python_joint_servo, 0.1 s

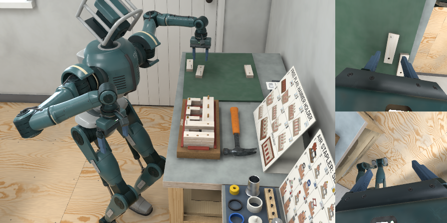R joints 107 78 -83 121 -75 108 -134, 343 -338 1043, 0 0 -100, 0 -100 0, 110. L joints 81 126 -75 119 98 -95 -73, 177 545 973, -1 1 -100, -92 -40 0, 58. Torso joints 351. Base. Camera 1142 -1074 1899, -49 66 -56, 81 58 -3
right.servo_j([1.867, 1.356, -1.456, 2.105, -1.300, 1.882, -2.346])
right.gripper.move(0.110)
left.servo_j([1.417, 2.206, -1.314, 2.078, 1.706, -1.650, -1.275])
left.gripper.move(0.058)
torso.move(0.351)
base.move(0.000, 0.000, 0.000)

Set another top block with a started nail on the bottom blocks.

right.servo_j([1.867, 1.356, -1.456, 2.105, -1.301, 1.882, -2.346])
left.servo_j([1.415, 2.227, -1.395, 2.088, 1.666, -1.568, -1.285])
